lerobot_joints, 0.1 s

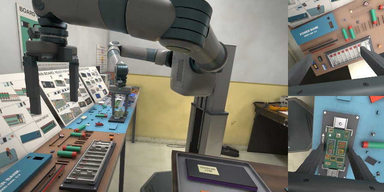R joints 98 21 -115 122 -95 67 25, 459 -51 31, 0 0 -100, 97 -25 0, 66. L joints 101 50 -93 80 -84 97 3, 675 403 214, -1 0 -100, -47 -88 0, 128. Torso joints 713. Base. Camera 533 894 352, -22 -95 -21, -97 21 7
{"right_j1.pos": 98.2, "right_j2.pos": 20.7, "right_j3.pos": -114.8, "right_j4.pos": 121.9, "right_j5.pos": -95.4, "right_j6.pos": 67.3, "right_j7.pos": 25.4, "right_grip.pos": 52, "left_j1.pos": 100.9, "left_j2.pos": 49.6, "left_j3.pos": -92.8, "left_j4.pos": 80.2, "left_j5.pos": -84.0, "left_j6.pos": 96.7, "left_j7.pos": 2.6, "left_grip.pos": 100, "t1.pos": 713.4, "forward.pos": 0.0, "left.pos": 0.0, "turn_left.pos": 0.0}

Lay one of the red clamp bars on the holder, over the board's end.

{"right_j1.pos": 100.7, "right_j2.pos": 22.4, "right_j3.pos": -113.4, "right_j4.pos": 123.5, "right_j5.pos": -92.5, "right_j6.pos": 68.4, "right_j7.pos": 24.2, "right_grip.pos": 56, "left_j1.pos": 100.9, "left_j2.pos": 49.6, "left_j3.pos": -92.8, "left_j4.pos": 80.3, "left_j5.pos": -84.0, "left_j6.pos": 96.7, "left_j7.pos": 2.6, "left_grip.pos": 100, "t1.pos": 713.4, "forward.pos": 0.2, "left.pos": 0.0, "turn_left.pos": 0.0}
